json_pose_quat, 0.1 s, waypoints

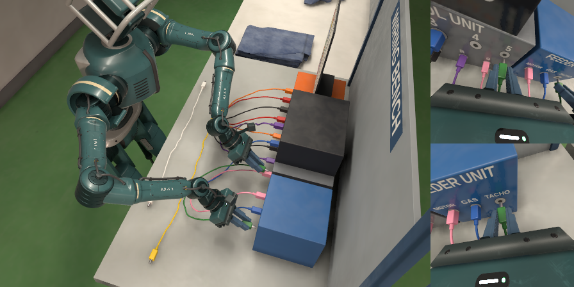R 590 -336 93, 79 2 -62, 1 -100 -1, 17. L 582 -123 123, 79 -10 -61, -1 -99 16, 17. Base. Camera 643 -926 1166, -17 62 -76, 95 30 3
{"right": {"position": [0.590, -0.336, 0.093], "rotation": [0.008, -0.899, -0.003, -0.438], "gripper": 0.017}, "left": {"position": [0.582, -0.123, 0.123], "rotation": [0.073, 0.896, 0.032, 0.436], "gripper": 0.017}, "base": [0.000, 0.000, 0.000]}

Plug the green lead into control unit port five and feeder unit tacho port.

{"right": {"position": [0.597, -0.336, 0.094], "gripper": 0.000}, "left": {"position": [0.589, -0.123, 0.123], "gripper": 0.000}}
